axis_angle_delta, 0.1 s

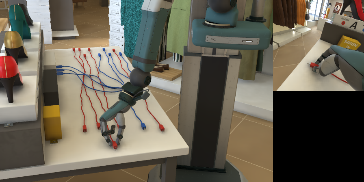R 551 -357 16, 40 16 -90, 36 -93 0, 0, tips 16 36 124, 17 58 125, 6 44 70. Base. Camera 1488 -175 628, -91 -11 -41, -12 99 2

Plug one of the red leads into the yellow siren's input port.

position: -0.1 -0.2 2.2; rotation: 0.62 -0.12 -0.77 1.9; gripper: 0.0; thumb: 0.1 1.1 -0.3; index: 0.0 -1.2 -0.4; middle: 0.0 0.0 -0.3
base: 0.0 0.0 0.0
